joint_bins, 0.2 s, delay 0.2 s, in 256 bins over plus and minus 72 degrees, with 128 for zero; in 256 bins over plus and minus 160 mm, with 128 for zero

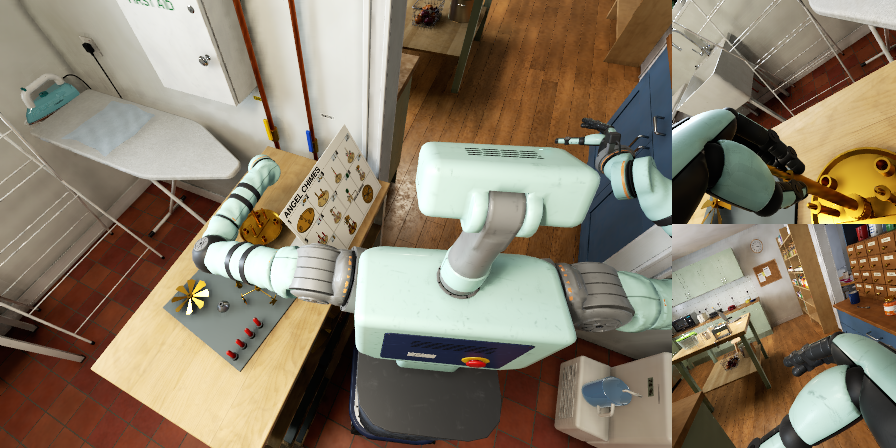R joints -3 84 20 138 -157 65 -64, 437 -323 1301, 71 60 -37, 65 -76 3, 81, tips 13 -10 103, 18 89 104, 3 90 105. L joints 15 70 -17 98 84 -131 157, 380 556 1011, 0 0 -100, 10 -99 -1, 4, tips 12 -30 104, 20 -46 105, 5 -47 106. Torso joints 375. Base. Camera -234 143 1871, 54 11 -83, 11 -99 -6

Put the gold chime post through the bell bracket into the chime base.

128 128 128 128 128 128 128 255 128 128 128 128 128 128 128 128 128 128 128 128 128 128 128 128 0 128 128 128 128 128 128 128 128 128 128 128 128 128
